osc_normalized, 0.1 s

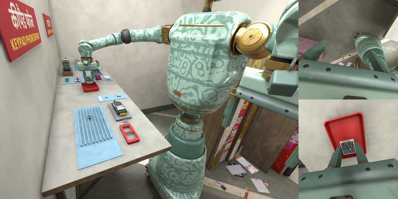R 517 -467 53, 0 0 -100, 100 0 0, 33. L 341 426 198, 0 0 -100, 0 -100 0, 110. Base. Camera 650 499 373, -49 -76 -43, -86 51 8

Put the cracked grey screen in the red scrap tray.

[0.000, 0.000, -0.006, 0.000, 0.000, 0.000, 0.44, 0.000, 0.000, 0.000, 0.000, 0.000, 0.000, -1.00, 0.000, 0.000, 0.000]
